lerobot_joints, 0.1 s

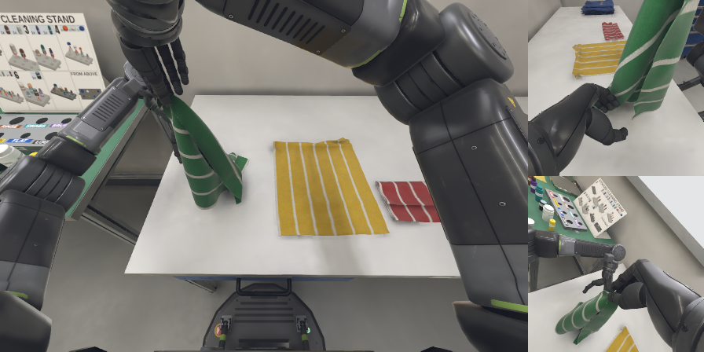R joints 112 -1 -67 94 68 -89 59, 420 169 1125, 11 8 -99, 81 57 14, 0, tips 15 38 126, 22 51 126, 3 51 126, -13 47 122, -28 49 110. L joints 77 36 -57 66 112 -104 -35, 481 196 899, -57 0 -82, -14 98 10, 47, tips 15 -16 124, 21 -78 125, 4 -78 126, -12 -78 121, -28 -80 109. Torso joints 219. Base. Head 0 47. Camera 129 2 1296, 59 0 -81, 0 -100 0
{"right_j1.pos": 112.2, "right_j2.pos": -1.1, "right_j3.pos": -66.6, "right_j4.pos": 93.6, "right_j5.pos": 67.9, "right_j6.pos": -89.4, "right_j7.pos": 58.9, "right_grip.pos": 0, "right_thumb_x.pos": 15.0, "right_thumb_y.pos": 37.6, "right_thumb_z.pos": 125.7, "right_index_x.pos": 21.5, "right_index_y.pos": 50.9, "right_index_z.pos": 125.8, "right_middle_x.pos": 3.3, "right_middle_y.pos": 51.4, "right_middle_z.pos": 126.2, "right_ring_x.pos": -12.6, "right_ring_y.pos": 47.0, "right_ring_z.pos": 121.8, "right_little_x.pos": -27.6, "right_little_y.pos": 48.6, "right_little_z.pos": 109.6, "left_j1.pos": 76.8, "left_j2.pos": 35.6, "left_j3.pos": -57.3, "left_j4.pos": 66.0, "left_j5.pos": 111.6, "left_j6.pos": -104.4, "left_j7.pos": -34.6, "left_grip.pos": 49, "left_thumb_x.pos": 14.8, "left_thumb_y.pos": -16.0, "left_thumb_z.pos": 124.4, "left_index_x.pos": 20.9, "left_index_y.pos": -77.7, "left_index_z.pos": 125.2, "left_middle_x.pos": 3.5, "left_middle_y.pos": -78.0, "left_middle_z.pos": 125.7, "left_ring_x.pos": -12.2, "left_ring_y.pos": -78.5, "left_ring_z.pos": 121.3, "left_little_x.pos": -27.6, "left_little_y.pos": -80.2, "left_little_z.pos": 109.0, "t1.pos": 219.0, "forward.pos": 0.0, "left.pos": 0.0, "turn_left.pos": 0.0, "pan.pos": 0.0, "tilt.pos": 47.0}

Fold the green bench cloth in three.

{"right_j1.pos": 112.2, "right_j2.pos": -1.0, "right_j3.pos": -66.6, "right_j4.pos": 93.5, "right_j5.pos": 67.9, "right_j6.pos": -89.4, "right_j7.pos": 58.8, "right_grip.pos": 1, "right_thumb_x.pos": 15.8, "right_thumb_y.pos": 52.0, "right_thumb_z.pos": 121.2, "right_index_x.pos": 20.5, "right_index_y.pos": 43.4, "right_index_z.pos": 123.0, "right_middle_x.pos": 3.9, "right_middle_y.pos": 47.9, "right_middle_z.pos": 124.3, "right_ring_x.pos": -12.6, "right_ring_y.pos": 46.9, "right_ring_z.pos": 121.8, "right_little_x.pos": -27.7, "right_little_y.pos": 49.1, "right_little_z.pos": 109.6, "left_j1.pos": 74.3, "left_j2.pos": 38.1, "left_j3.pos": -56.8, "left_j4.pos": 72.2, "left_j5.pos": 112.4, "left_j6.pos": -102.2, "left_j7.pos": -31.9, "left_grip.pos": 49, "left_thumb_x.pos": 14.9, "left_thumb_y.pos": -15.4, "left_thumb_z.pos": 124.4, "left_index_x.pos": 20.8, "left_index_y.pos": -77.8, "left_index_z.pos": 125.2, "left_middle_x.pos": 3.6, "left_middle_y.pos": -78.0, "left_middle_z.pos": 125.7, "left_ring_x.pos": -12.1, "left_ring_y.pos": -78.7, "left_ring_z.pos": 121.4, "left_little_x.pos": -27.6, "left_little_y.pos": -80.3, "left_little_z.pos": 109.0, "t1.pos": 218.9, "forward.pos": 0.0, "left.pos": 0.1, "turn_left.pos": 0.0, "pan.pos": 0.0, "tilt.pos": 47.0}
